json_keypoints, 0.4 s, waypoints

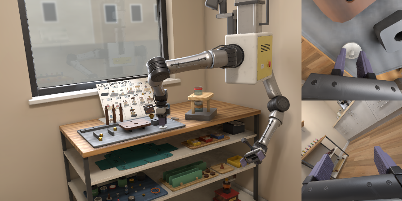R -98 238 682, -7 100 5, 85 8 -52, 94. L 427 307 841, 0 0 -100, 37 -93 0, 27. Base. Camera -595 1670 1344, 62 -76 -21, -78 -62 -6
{"right": {"points": [-89.5, 118.2, 675.8, -146.0, 233.1, 711.4, -49.2, 242.5, 651.9]}, "left": {"points": [427.1, 306.7, 960.7, 435.4, 284.5, 840.7, 417.7, 328.5, 840.7]}, "base": [0.0, 0.0, 0.000]}

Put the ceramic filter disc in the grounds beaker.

{"right": {"points": [-89.4, 118.2, 675.8, -145.9, 233.1, 711.3, -49.1, 242.5, 651.9]}, "left": {"points": [425.9, 306.1, 959.2, 430.1, 296.9, 839.2, 422.4, 315.7, 839.2]}, "base": [0.2, -0.1, 0.000]}
